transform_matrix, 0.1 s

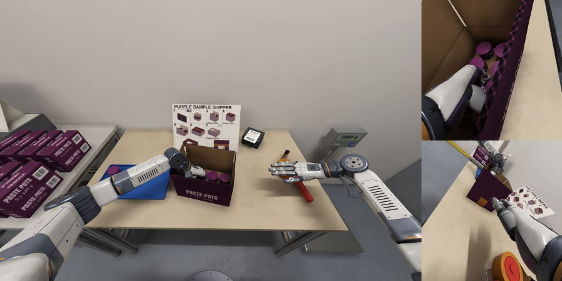R 463 -353 126, 8 27 -96, 28 92 28, 28, tips 56 104 75, 27 143 97, 4 150 106, -17 144 98, -39 120 88. L 487 63 39, -32 4 -95, -50 84 21, 42, tips 15 -8 124, 15 -86 126, 6 -44 66, -10 -41 58, -22 -41 53. Base. Head 0 43. Camera 133 0 688, 73 0 -68, 0 -100 0
right matrix: -0.957 0.277 0.079 0.463 0.288 0.919 0.268 -0.353 0.002 0.280 -0.960 0.126; gripper: 0.028; thumb: 0.056 0.104 0.075; index: 0.027 0.143 0.097; middle: 0.004 0.150 0.106; ring: -0.017 0.144 0.098; little: -0.039 0.120 0.088
left matrix: -0.806 -0.498 -0.321 0.487 -0.537 0.842 0.043 0.063 0.249 0.207 -0.946 0.039; gripper: 0.042; thumb: 0.015 -0.008 0.124; index: 0.015 -0.086 0.126; middle: 0.006 -0.044 0.066; ring: -0.010 -0.041 0.058; little: -0.022 -0.041 0.053
base: 0.000 0.000 0.000
head: 0.000 0.749

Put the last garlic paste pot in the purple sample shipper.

right matrix: -0.957 0.277 0.079 0.463 0.288 0.919 0.268 -0.353 0.002 0.279 -0.960 0.126; index: 0.026 0.143 0.097; middle: 0.005 0.154 0.101; little: -0.040 0.123 0.085
left matrix: -0.805 -0.499 -0.321 0.487 -0.539 0.841 0.043 0.063 0.249 0.207 -0.946 0.041; gripper: 0.043; thumb: 0.015 -0.007 0.124; index: 0.014 -0.087 0.126; middle: 0.006 -0.043 0.073; ring: -0.010 -0.040 0.064; little: -0.022 -0.040 0.055
head: 0.002 0.749
